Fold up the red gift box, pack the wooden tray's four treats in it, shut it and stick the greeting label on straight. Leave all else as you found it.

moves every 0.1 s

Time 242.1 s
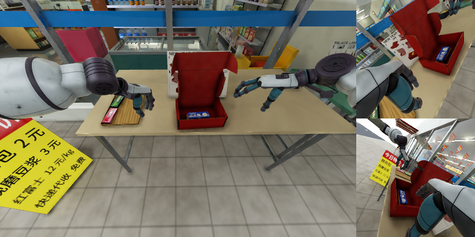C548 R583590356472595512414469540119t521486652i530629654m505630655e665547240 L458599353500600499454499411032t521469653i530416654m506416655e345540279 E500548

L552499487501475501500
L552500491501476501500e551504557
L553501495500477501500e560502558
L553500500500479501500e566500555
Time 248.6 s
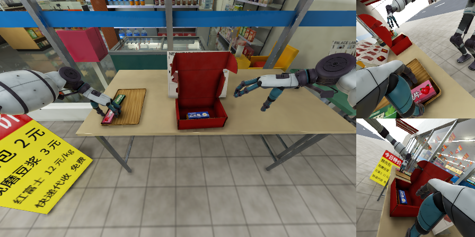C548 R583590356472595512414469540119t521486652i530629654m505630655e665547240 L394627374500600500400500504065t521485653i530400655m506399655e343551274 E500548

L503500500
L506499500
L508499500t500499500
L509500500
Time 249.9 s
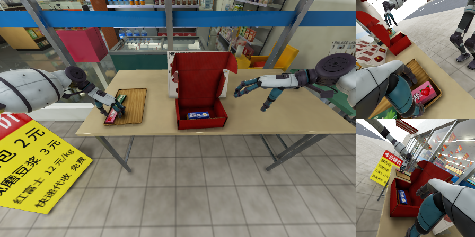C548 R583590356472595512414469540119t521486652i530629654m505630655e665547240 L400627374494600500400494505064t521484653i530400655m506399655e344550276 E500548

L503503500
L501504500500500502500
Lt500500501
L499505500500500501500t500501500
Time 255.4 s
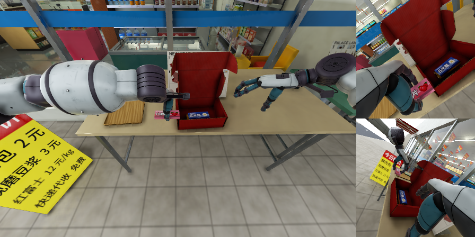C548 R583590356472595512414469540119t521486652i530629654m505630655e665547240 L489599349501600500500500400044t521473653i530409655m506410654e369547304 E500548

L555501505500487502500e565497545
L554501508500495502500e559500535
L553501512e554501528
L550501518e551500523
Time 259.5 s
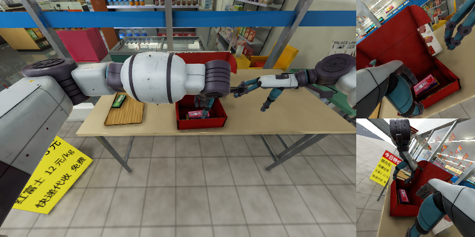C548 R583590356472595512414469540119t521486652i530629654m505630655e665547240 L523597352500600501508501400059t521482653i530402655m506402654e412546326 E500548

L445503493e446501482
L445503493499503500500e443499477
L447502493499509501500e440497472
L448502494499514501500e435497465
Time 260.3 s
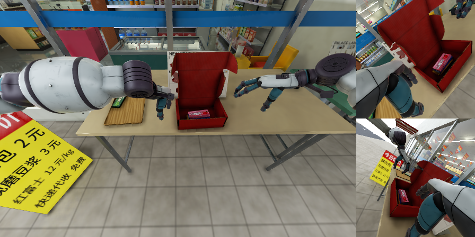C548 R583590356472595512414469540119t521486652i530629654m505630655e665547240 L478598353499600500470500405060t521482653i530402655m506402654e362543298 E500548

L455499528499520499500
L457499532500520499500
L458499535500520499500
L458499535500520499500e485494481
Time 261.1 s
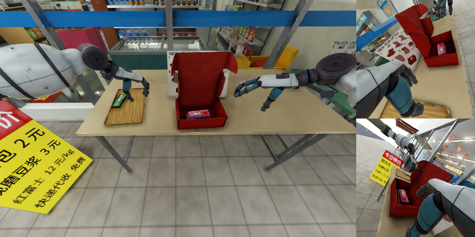C548 R583589356472595512414469540119t521486652i530629654m505630655e665547240 L442597381500600500420500439060t521482653i530402655m506402654e346542281 E500548

L459499535500520500500
L459499535500520500500e513504517
L459499534500520501500
L459498534500520501500
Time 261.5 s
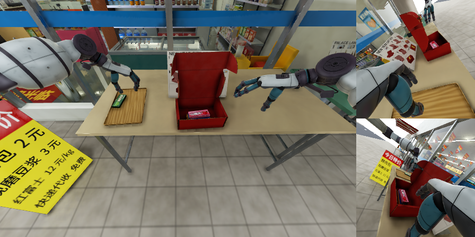C548 R583590356472595512414469540119t521486652i530629654m505630655e665547240 L426596394500600500407500462060t521482653i530402655m506402654e351544287 E500548

L459499534500520501500
L461499533500520501500
L464500531500519502500e538495537
L467502529500517502500e543492538
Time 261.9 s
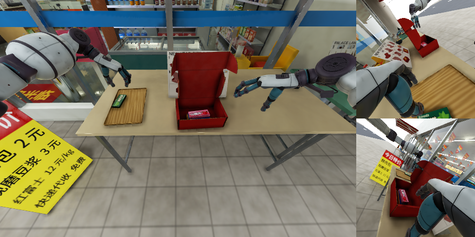C548 R583590356472595512414469540119t521486652i530629654m505630655e665547240 L408596410501600501400501494060t521482653i530402655m506402654e365546301 E500548

L472508524500512502500
L477517519499509503500
L480524516500507503500
L488536510
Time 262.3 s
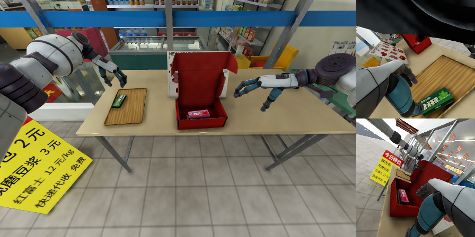C548 R583590356472595512414469540119t521486652i530629654m505630655e665547240 L398604417502600501400502507060t521482653i530402655m506402654e383546314 E500548

L496544503
L499530501
hold
hold
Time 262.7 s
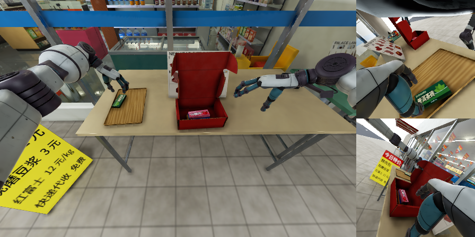C548 R583590356472595512414469540119t521486652i530629654m505630655e665547239 L398614418500600500400500507060t521482653i530402655m506402654e389551316 E500548

L500499499
hold
L499504500t500498500i500502499m500502500
L499515501499500500500t501497500m500501500
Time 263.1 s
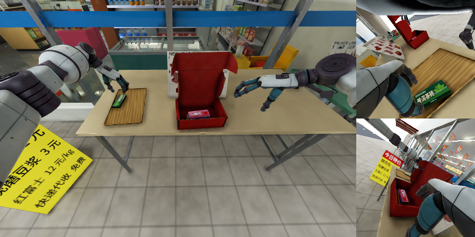C548 R583590356472595512414469540119t521486652i530629654m505630655e665547240 L397615418500600500400500507058t521481653i530404654m506403654e388551316 E500548

L498527502499501500500t501492500i500505500m500502500
L499529502t500499500i500500501m500500501
L500522501m500501500
L500515500i500498500
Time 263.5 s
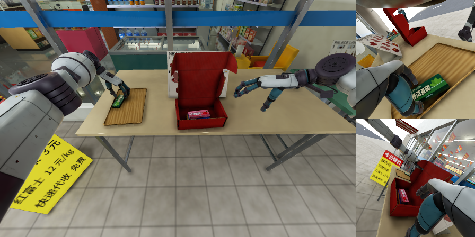C548 R583590356472595512414469540119t521486652i530629654m505630655e665547239 L397626418500600500400500508055t521479653i530405655m506404654e401555321 E500548

L500510499
L501507499t500497500i500504499m500503500
Lt500493500i500508500m500506500
Lt500501500i500510500m500509500
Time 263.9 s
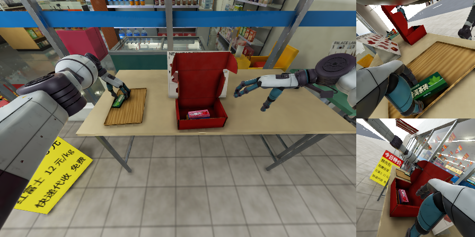C548 R583590356472595512414469540119t521486652i530629654m505630655e665547240 L397628418500600500400500508049t521477653i530408655m506407654e404556322 E500548

L500501500t500501500i500499500m500499500
Lt500494499i500501499m500499499
Lt501486498i500502499m500499499
Lt501484498i500507499m500504499
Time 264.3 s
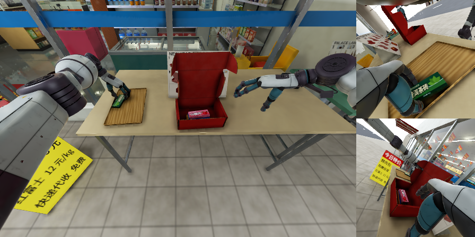C548 R583590356472595512414469540119t521486652i530629654m505630655e665547240 L397628418500600499400500508048t521476653i530408654m506407654e404556322 E500548

hold
L500498501i500509499m500506499
L500491502e493496498
L500479502e480491494
L499465501e470485490
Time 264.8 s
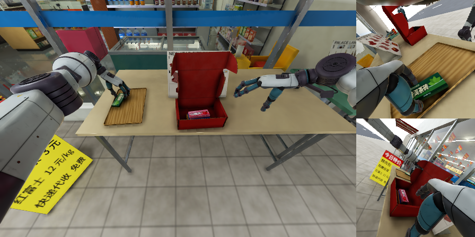C548 R583590356472595512414469540119t521486652i530629654m505630655e665547239 L397624418499600499400499508047t521476653i530409655m506408654e400554321 E500548

L501454499500499500500
L503450497500497499500
L506456495500493499500
L513473489500490499500
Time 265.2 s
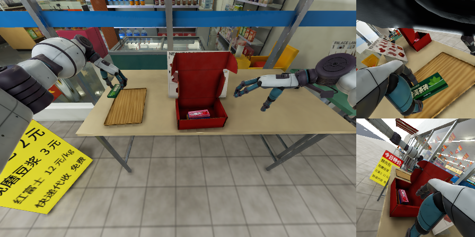C548 R583590356472595512414469540119t521486652i530629654m505630655e665547240 L398605418499600499400499503047t521476653i530409655m506408654e384547314 E500548

L518487484500488499500e452499467
L519492482500488499500
L523493479500486499500
L530496473500482499500
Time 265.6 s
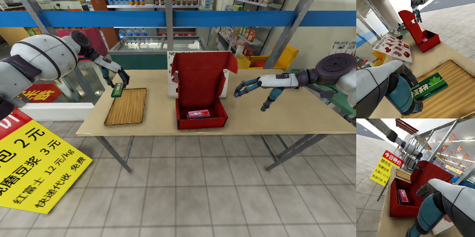C548 R583590356472595512414469540119t521486652i530629654m505630655e665547239 L405600411498600499401498487047t521476653i530409655m506408654e366546301 E500548

L535498468501479498500
L538499465501478498500e465495463
L540500463500477498500
L541500463500476498500
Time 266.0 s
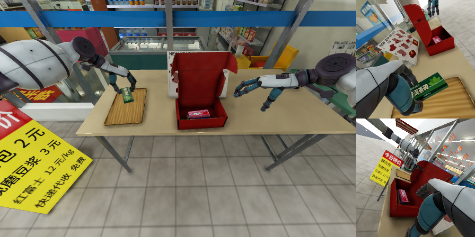C548 R583590356472595512414469540119t521486652i530629654m505630655e665547240 L423599395498600499412498453047t521476653i530409655m506408654e351544286 E500548

L541500464501476499500
L540499464501477499500
L540499464500477499500
L541499464500477499500e497493496
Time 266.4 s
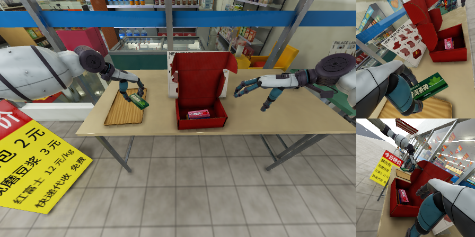C548 R583590356472595512414469540119t521486652i530629654m505630655e665547240 L440599380499600500433499425047t521476653i530409655m506408654e345541278 E500548

L541500464500477499500e501495502
L540499464500477500500e506498509
L540500464500477500500e513502517
L541499465500476500500e519502525
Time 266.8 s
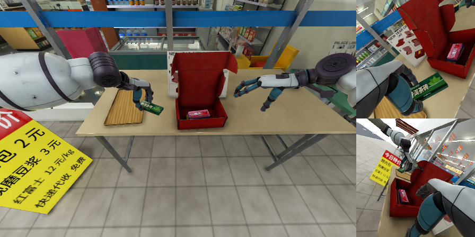C548 R583590356472595512414469540119t521486652i530629654m505630655e665547240 L457599364499600500463500407047t521476653i530409655m506408654e347540282 E500548

L541500465500476500500e526504532
L543499467500477501500e534503540
L546499473499479501500e543504546
L550500482499483501500e551503549
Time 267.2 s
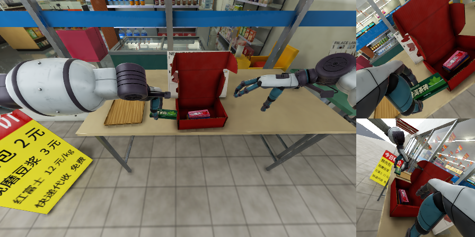C548 R583590356472595512414469540119t521486652i530629654m505630655e665547240 L475599350500600500496500400047t521476653i530409655m506408654e360542297 E500548

L553500492499488501500e558503548
L554501500e557503542
L554501506e553502535
L553500510e552502530
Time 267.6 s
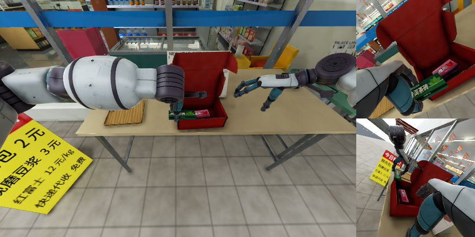C548 R583590356472595512414469540119t521486652i530629654m505630655e665547240 L498599349500600499507499400047t521476653i530409655m506408654e384543314 E500548

L550500515e549501525
L545501525e545501520
L538502535e540500516
L530503542e533500512
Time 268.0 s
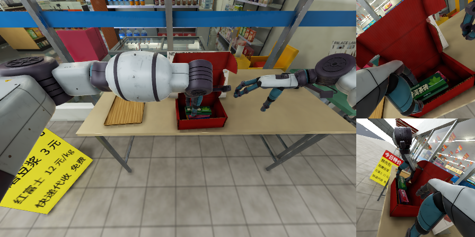C548 R583590356472595512414469540119t521486652i530629654m505630655e665547240 L517600359499600499507499400047t521476653i530409655m506408654e404543324 E500548

L520502539
L509500523
hold
hold
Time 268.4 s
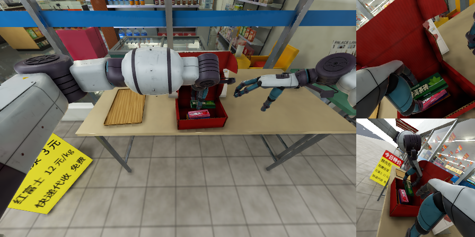C548 R583590356472595512414469540119t521486652i530629654m505630655e665547239 L523600369499600499507499400047t521476653i530409655m506408654e411544326 E500548

hold
hold
hold
L500500501
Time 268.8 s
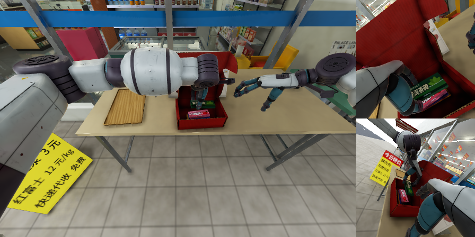C548 R583590356472595512414469540119t521486652i530629654m505630655e665547240 L523600369500600499507499400047t521476653i530409655m506408654e410544326 E500548

hold
hold
R491516497t500501501i500497501m500499500 L497512502
R482531495501499500500t500505502i500493501m500496500 L494525503
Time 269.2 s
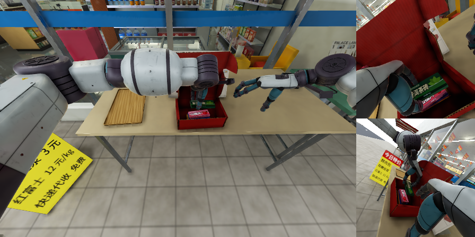C548 R583590356472595512414469540119t521486652i530629654m505630655e665548240 L523600369500600499507499400047t521476653i530409655m506408654e410545326 E500548

R476538494t500508502i500490501m500492500 L493532503e495515497
R475532494t500510501i500490500m500490500 L493529503e495512497
R484520494t500510500i500491500m500489500 L496523501e498510498
Rt500510500i500496500m500489500 L499517499
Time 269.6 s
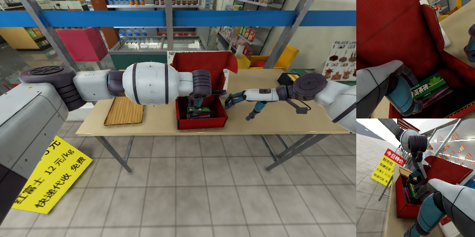C548 R573605353472595512413469539099t522498654i530615655m505619655e664551241 L520614371499600499507499400047t521476653i530409655m506408654e408551324 E500548

R500500499t500503500i500496500m500496500 L500510499
Rt500504500i500497500m500496500 L500507499t501490499i500507499m500503500
Rt500502500i500499500m501500500 L500504500t500497500i500502500m500501500
Rt500506500i500498500m500498499 Lt500501500i500499500m500500499
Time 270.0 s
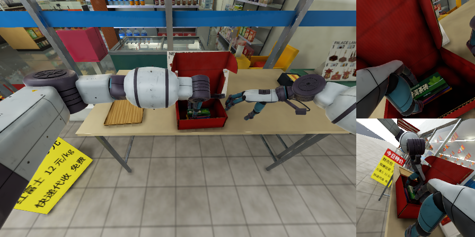C548 R573605353472595513413469539088t522504654i530612655m506613655e664551241 L520618371500600499507499400048t521477653i530408655m506407654e408553324 E500548

Rt500501500i500499500m500498500 Lm500499500
Rt500501500m500499500 Li500499500m500499500
Rt500499500m500499500 Lt500501500i500499500m500499500
Lt500503500i500497500m500497500
